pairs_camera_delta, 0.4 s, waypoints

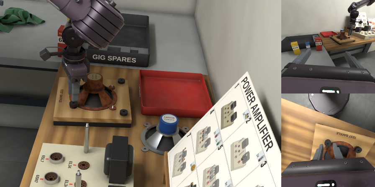R -209 1 1385, -10 84 53, -39 -52 76, 30. L -566 -321 1678, 91 39 -16, -36 54 -76, 110. Base. Camera 840, 10 -84 -53

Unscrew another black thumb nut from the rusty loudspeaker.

R: position x=-1 y=+19 z=+11 rotation rx=+0.0 ry=+0.0 rz=+0.0 | L: position x=+0 y=+0 z=+0 rotation rx=+0.1 ry=+0.0 rz=+0.0
